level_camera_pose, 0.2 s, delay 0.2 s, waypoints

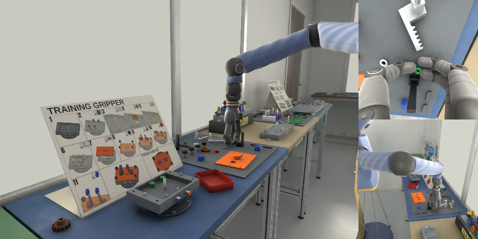R 247 336 1136, -1 100 0, 51 0 86, 6, tips 0 -16 158, 15 9 159, -15 15 160. Base. Camera 342, 0 19 98, 100 1 0
R562584534499600500551500586006t500500500i500500500m500500500 B500500500

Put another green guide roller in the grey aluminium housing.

R562581534499600500552500585003t500501500m500498499
